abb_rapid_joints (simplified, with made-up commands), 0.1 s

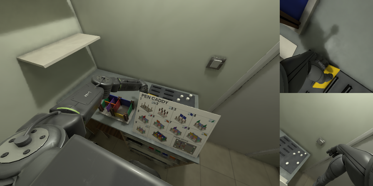R joints -22 134 45 93 111 -69 35, 526 -266 567, 0 0 -100, 100 0 0, 81, tips 13 -10 103, 18 89 104, 3 90 105, -11 90 102, -24 88 86. L joints 71 26 -106 57 85 -42 -157, 650 181 37, 78 -24 -58, 58 -8 81, 15, tips 13 -26 105, 20 -53 106, 6 -53 105, -8 -34 55, -18 -33 50. Torso joints 931. Base. Head 23 49. Camera 127 30 678, 61 26 -75, 39 -92 0
T_ROB_R: MoveAbsJ [-21.9,134.4,45.3,93.2,111.5,-68.9,35.2], v10, fine, tool0;
T_ROB_R: g_MoveTo 80.6;
T_ROB_R: Set_thumb [12.6,-10.4,103.3];
T_ROB_R: Set_index [17.7,89.0,104.3];
T_ROB_R: Set_middle [3.3,89.6,105.3];
T_ROB_R: Set_ring [-10.5,89.9,102.2];
T_ROB_R: Set_little [-23.6,87.9,85.7];
T_ROB_L: MoveAbsJ [70.5,26.2,-105.9,57.2,84.6,-42.2,-156.9], v10, fine, tool0;
T_ROB_L: g_MoveTo 14.8;
T_ROB_L: Set_thumb [13.0,-25.6,105.0];
T_ROB_L: Set_index [19.6,-53.2,105.5];
T_ROB_L: Set_middle [5.5,-52.8,105.3];
T_ROB_L: Set_ring [-8.0,-33.7,55.2];
T_ROB_L: Set_little [-18.2,-33.0,50.1];
Set_torso [930.6];
Set_base [0.0,0.0,0.0];
Set_head [22.9,48.7];

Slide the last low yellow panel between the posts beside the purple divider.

T_ROB_L: MoveAbsJ [70.9,25.8,-105.6,56.7,85.0,-42.8,-157.3], v30, fine, tool0;
T_ROB_L: g_MoveTo 15.0;
T_ROB_L: Set_thumb [12.9,-25.4,105.0];
T_ROB_L: Set_middle [5.8,-53.2,105.4];
T_ROB_L: Set_ring [-8.1,-33.5,54.8];
T_ROB_L: Set_little [-18.0,-33.3,49.9];
Set_base [0.0,-0.1,0.0];
